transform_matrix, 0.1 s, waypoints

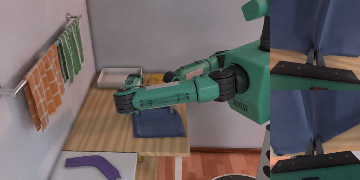R 455 204 825, 0 0 -100, 83 -56 0, 8. L 567 369 826, 1 0 -100, -83 56 -1, 8. Base. Camera -626 1094 1807, 73 -44 -51, -54 -84 -6
right matrix: 0.560 0.828 -0.003 0.455 0.828 -0.560 0.000 0.204 -0.002 -0.002 -1.000 0.825; gripper: 0.008
left matrix: -0.561 -0.828 0.008 0.567 -0.828 0.561 -0.004 0.369 -0.001 -0.009 -1.000 0.826; gripper: 0.008
base: 0.000 0.000 0.000

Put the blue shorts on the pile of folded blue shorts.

right matrix: 0.556 0.831 -0.005 0.455 0.831 -0.556 -0.004 0.204 -0.006 -0.002 -1.000 0.857; gripper: 0.005
left matrix: -0.555 -0.832 0.006 0.567 -0.832 0.555 -0.001 0.370 -0.002 -0.005 -1.000 0.858; gripper: 0.006
